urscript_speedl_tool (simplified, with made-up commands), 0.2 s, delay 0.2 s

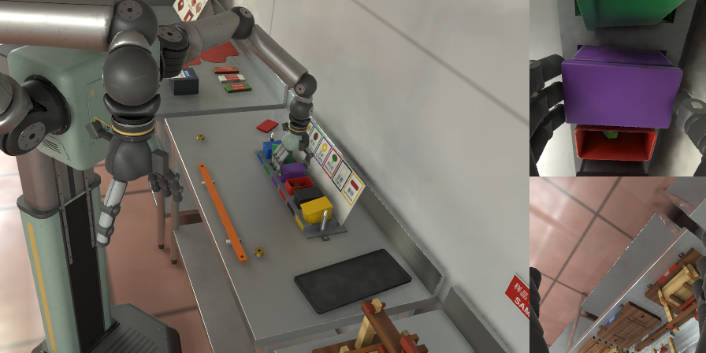R -142 552 646, 0 100 0, 50 0 87, 126, tips 0 -75 145, 23 74 147, 0 74 147, -23 74 147. L 208 1028 1507, 1 100 0, 94 -1 34, 84, tips 0 53 145, 23 -49 146, 0 -49 146, -23 -48 146. Base. Camera 1101, 6 58 81, 99 -11 0

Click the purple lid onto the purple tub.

right: speedl(in_tool([-0.006, 0.002, 0.002, 0.00, 0.00, 0.00]), a=5)
right: rq_move(0)
right: set_thumb([0.000, 0.000, 0.000])
right: set_index([0.000, 0.000, 0.000])
right: set_middle([0.000, 0.000, 0.000])
right: set_ring([0.000, 0.000, 0.000])
left: speedl(in_tool([-0.001, 0.003, 0.028, 0.00, 0.00, 0.00]), a=5)
left: rq_move(124)
left: set_thumb([0.000, 0.000, 0.000])
left: set_index([0.000, 0.000, 0.000])
left: set_middle([0.000, 0.000, 0.000])
left: set_ring([0.000, 0.000, 0.000])
set_base([0.000, 0.000, 0.00])
